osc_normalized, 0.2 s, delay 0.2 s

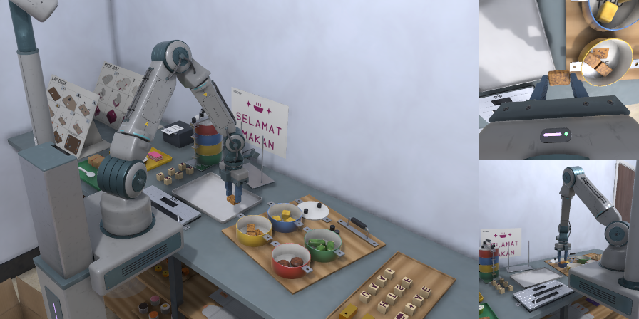R 478 -39 117, 0 0 -100, -16 -99 0, 44. Base. Camera -634 -1107 1091, 64 60 -47, 69 -73 1

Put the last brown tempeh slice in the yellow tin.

[-0.002, -0.143, -0.004, 0.002, 0.000, -0.226, 0.21, 0.000, 0.000, 0.000]
